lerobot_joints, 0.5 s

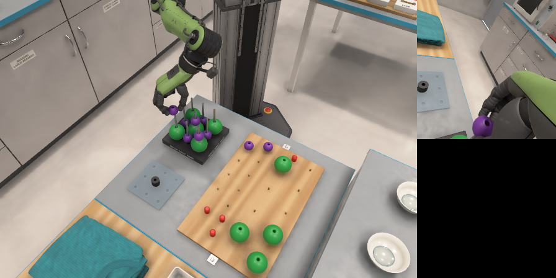R joints -1 37 105 -106 97, 393 -454 145, 5 -1 -100, -9 -100 0, 23, tips 15 28 124, 23 67 125, 6 66 124, -10 43 56. Torso joints 844. Base. Camera 1054 -571 843, -59 20 -79, 33 94 0
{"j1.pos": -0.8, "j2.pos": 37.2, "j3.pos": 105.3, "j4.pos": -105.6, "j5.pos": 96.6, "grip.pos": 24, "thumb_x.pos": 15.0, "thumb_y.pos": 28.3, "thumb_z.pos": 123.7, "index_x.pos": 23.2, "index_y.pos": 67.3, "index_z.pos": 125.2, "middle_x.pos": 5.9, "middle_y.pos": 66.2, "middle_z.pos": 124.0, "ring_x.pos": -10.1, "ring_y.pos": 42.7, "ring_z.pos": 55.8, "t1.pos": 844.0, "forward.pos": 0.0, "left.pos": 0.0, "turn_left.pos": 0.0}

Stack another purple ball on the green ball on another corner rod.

{"j1.pos": -1.9, "j2.pos": 37.2, "j3.pos": 105.7, "j4.pos": -103.8, "j5.pos": 95.5, "grip.pos": 9, "thumb_x.pos": 17.3, "thumb_y.pos": 42.5, "thumb_z.pos": 119.6, "index_x.pos": 22.5, "index_y.pos": 58.1, "index_z.pos": 123.1, "middle_x.pos": 5.8, "middle_y.pos": 61.3, "middle_z.pos": 122.2, "ring_x.pos": -10.1, "ring_y.pos": 42.8, "ring_z.pos": 55.8, "t1.pos": 844.0, "forward.pos": 0.0, "left.pos": 0.0, "turn_left.pos": 0.0}
